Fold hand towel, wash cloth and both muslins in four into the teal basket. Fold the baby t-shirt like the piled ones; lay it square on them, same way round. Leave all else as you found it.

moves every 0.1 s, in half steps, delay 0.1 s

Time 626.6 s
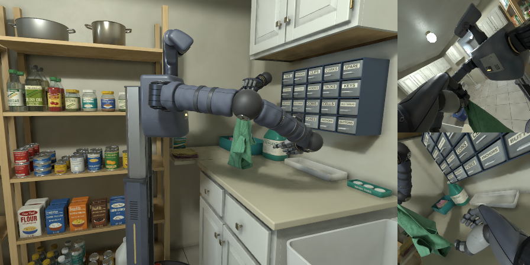C508 R594548505442537573578499563041t515519625i521575625m504575625r488575622l473578610e538501425 L560492547461583460557556560000t512458624i521450626m504449626r487453622l472451609e547502628

R453474514500520502500t500503499i500499500m500500501l500496500
R454478518502522502500t500507499i499497500m500499500
R456482522502522502500t500501500i500499500
R461486527500524502500t500504499i500497499m500498499
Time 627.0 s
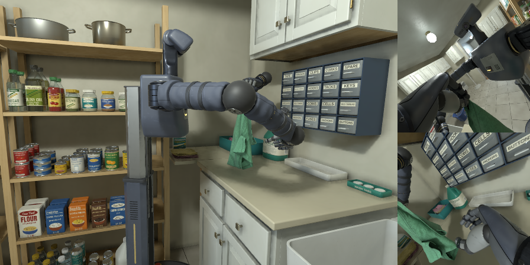C508 R585543509453536581586499551031t515525624i521570625m504572626r488571622l473573610e530496413 L560492547461583460557556560000t512458624i521450626m504449626r487453622l472451609e547502628

R466490530500524502500t500497500i500501500m500498500
R470494534500520502500
R476500537500514502500
R483508540502508500500
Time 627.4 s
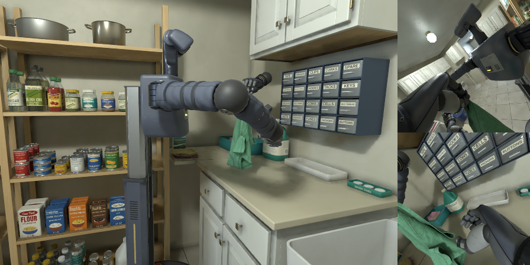C508 R578540515467535588593500536029t515525624i521569625m504570625r488571622l473572610e524497408 L560492547461583460557556560000t512458624i521450626m504449626r487453622l472451609e547502628

R487514542
R489516540500500500500
R488516534
R490510519
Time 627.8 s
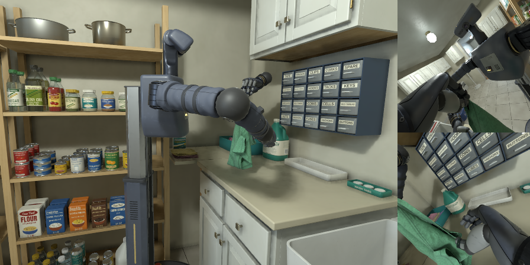C508 R575543524470535589595500532031t515524624i521570625m504570625r488571622l473572610e526502410 L560492547461583460557556560000t512458624i521450626m504449626r487453622l472451609e547502628

R497504506
hold
L500500500
R500500500
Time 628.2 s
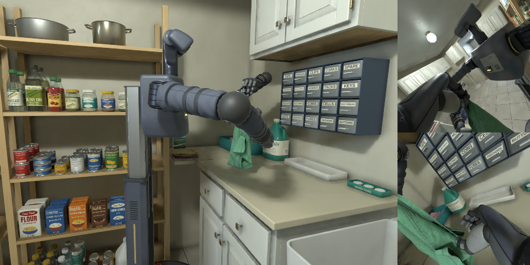C508 R574544526470535589595500532031t515524624i521570625m504570625r488571622l473572610e527504411 L560492547461583460557556560000t512458624i521450626m504449626r487453622l472451609e547502628

R497502508
R492506519
R491508525500500502500
R493508525
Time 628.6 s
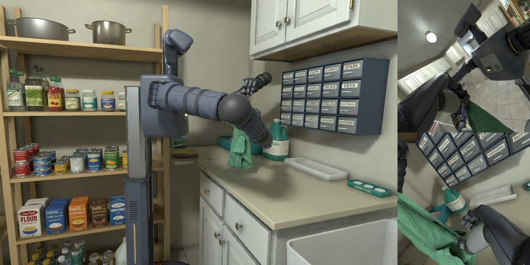C508 R573545529470535589595500532031t515524624i521570625m504570625r488571622l473572610e527505412 L560492547461583460557556560000t512458624i521450626m504449626r487453622l472451609e547502628

R493508523
R493508523
R496504515
hold
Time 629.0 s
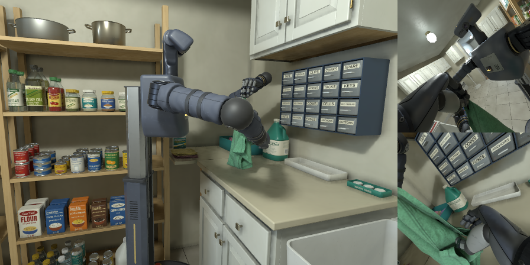C508 R572547534469534589595501532031t515524624i521570625m504570625r488571622l473572610e529508415 L560492547461583460557556560000t512458624i521450626m504449626r487453622l472451609e547502628

hold
Rt500502500i500496500m500496500r500495500l500496500
Rt500503500i500495500m500495500r500494500l500495500
Ri500495500m500495500r500494500l500495500
Rt500503501i500495500m500495500r500494500l500494500
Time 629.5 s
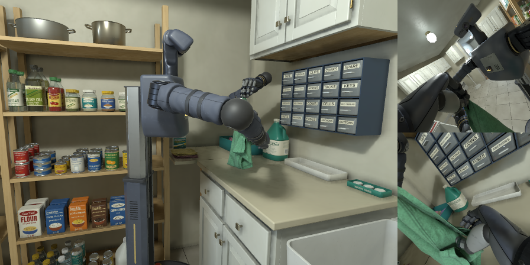C508 R572547534469534589595501532025t515526624i521566625m504566625r488566622l473568610e530509415 L560492547461583460557556560000t512458624i521450626m504449626r487453622l472451609e547502628

Ri500495500m500495500r500494500l500494500
Rt500503500i500495500m500495500r500494500l500494500
Rt499505500i500495500m500495500r500494500l500494500
Rt499505500i500495500m500495500r500494500l500494500
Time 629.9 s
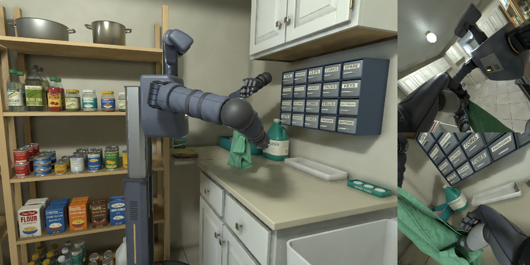C508 R572547534469534589595501532016t516529624i521560625m504560625r488559622l472561610e530509415 L560492547461583460557556560000t512458624i521450626m504449626r487453622l472451609e547502628

Rt500505500i500495500m500495500r500494500l500494500
Rt500505500i500494500m500495500r500494499l500494500
Rt500506500i500494500m500495500r500494499l500494500
Rt500505500i500494499m500495500r500495500l500494499
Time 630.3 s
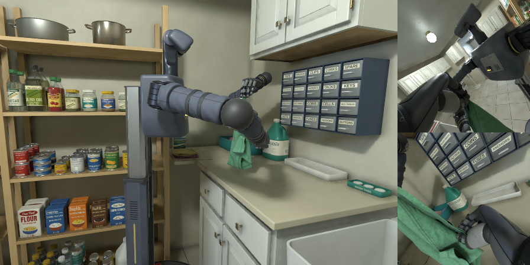C508 R572547534469534589595501532003t515535625i521554626m504554625r488551622l472553610e530509415 L560492547461583460557556560000t512458624i521450626m504449626r487453622l472451609e547502628

Rt500506500i500494499m500495500
Rt500507500m500495500r500498500
Rt500508499
Rt501509497i499495498m500497498
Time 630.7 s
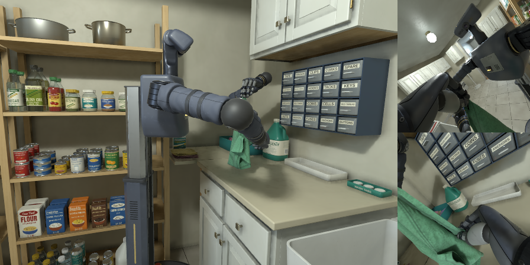C508 R572547534469534589595501532000t515538626i521552626m504550627r488547622l472549609e530509415 L560492547461583460557556560000t512458624i521450626m504449626r487453622l472451609e547502628

Rt501515495i499491497m500495497
Rt502520493i499488496m501494497
Rm501494497
hold
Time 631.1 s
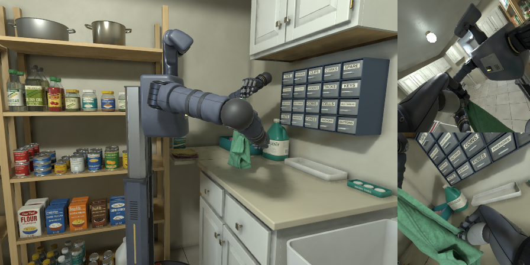C508 R572547534469534589595501532000t515539626i522551626m504550626r488547622l472549609e530509415 L560492547461583460557556560000t512458624i521450626m504449626r487453622l472451609e547502628

hold
hold
hold
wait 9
R504496498500502498500 L504500501500494500500
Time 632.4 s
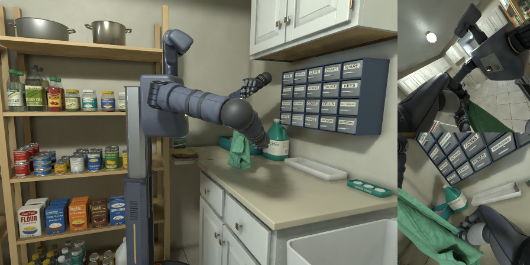C508 R572547534469534589595501532000t515539626i523551626m504550626r488547622l472549609e530509415 L560492547461583460557556560000t512458624i521450626m504449626r487453622l472451609e547502628

R507494493498504496500 L508500503500488500500
R511494493495504495500 L509500505498486498500
R511494493495502495500 L509500507498486498500
R511492493495502495500 L511500507498486500500
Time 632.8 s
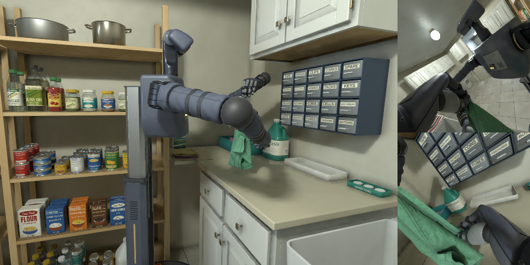C508 R574546533473537589595499530000t515539626i523551626m504550626r488547622l472549609e529508415 L562492548465582456553557564000t512458624i521450626m504449626r487453622l472451609e546503630

R513492490495504495500 L513500504498484500500
R515492490495504493500 L513500504498484500500
R513492490495504493500 L511500505498482500500
R513490490495504493500 L511500505498482500500
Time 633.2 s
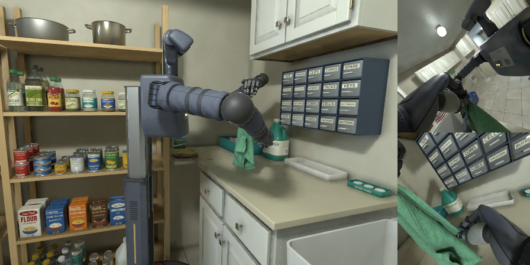C508 R577544531477541588596495528000t515539626i523551626m504550626r488547622l472549609e529505414 L565492549470582451545558569000t512458624i521450626m504449626r487453622l472451609e543503633

R513490492495504495500 L513500506498482500500
R515490490495504493500 L513500506498482500500
R515490490495504493500 L513500504498482500500e480496521
R515490490495504493500 L513500504498480500500e480494521
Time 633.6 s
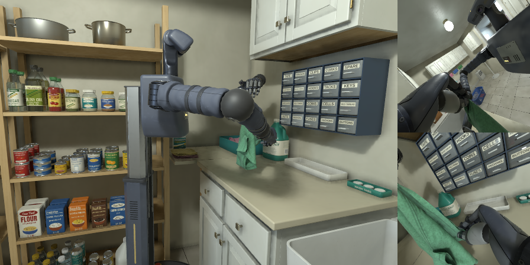C508 R580543529482546587596491525000t515539626i523551626m504550626r488547622l472549609e529502414 L568492550477581446535559573000t512458624i521450626m504449626r487453622l472451609e539504637

R515490488493504493500 L513500504498480498500e477498523
R515490488493504493500 L513502506498480498500
R515488490495504493500 L515502506498480500500
R517490488495504493500 L515500506496478500500
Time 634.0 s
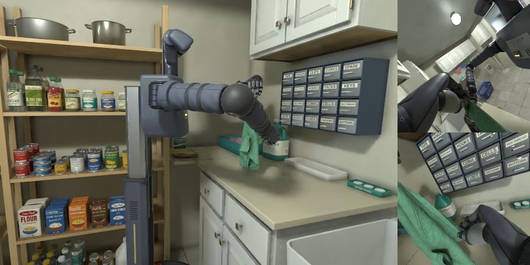C508 R584540526487550585596487523000t515539626i523551626m504550626r488547622l472549609e529499413 L571493551485580442524560577000t512458624i521449626m504449626r487453622l472451609e535503642

R516490486493504493500 L515500506496478500500
R516488486493504491500 L515502506498478500500
R517486488493504491500 L515502506498478500500
R517488488493504491500 L515502506498478500500
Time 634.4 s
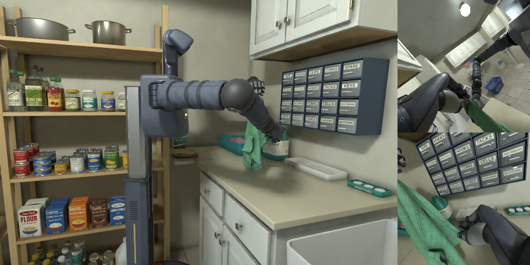C508 R588538524492555583596482521000t515539626i523551626m504550626r488547622l472549609e529495413 L575493552495579439511561578000t513458624i521449626m504449626r487453622l472451609e530503646

R516486486495506493500 L515502504498478500500
R518488484495506493500 L515504504498478500500
R518486484493504491500 L515504504498478498500
R516486484493504491500 L515504506496478499500
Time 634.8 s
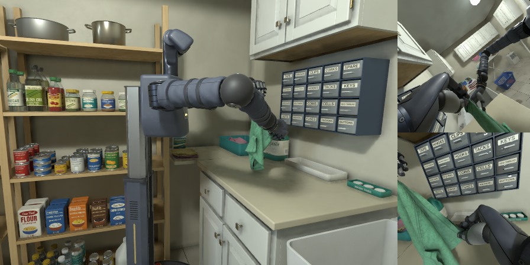C508 R592536520499559581596477518000t515539626i523551626m504550626r488547622l472549609e528492412 L579494553505578438498563578000t512458624i521449626m504449626r487453622l472451609e525503649

R516486486493506491500 L517504506496478500500
R516486486493506491500 L517504506498476500500
R516486486493504491500 L517504506498476500500e476488515
R518486486493504491500 L515504506498476500500e476486515
